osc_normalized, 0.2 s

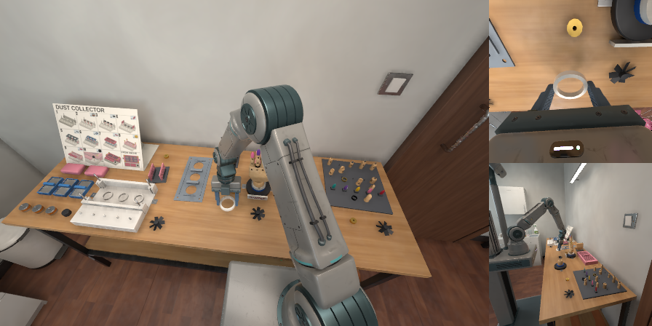R 416 272 61, -27 -2 -96, 6 -100 0, 65. Base. Camera 1 159 784, 66 7 -75, 10 -99 0

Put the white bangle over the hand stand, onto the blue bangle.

[-0.021, -0.233, 0.105, 0.002, -0.005, -0.008, 0.00, 0.000, 0.000, 0.000]
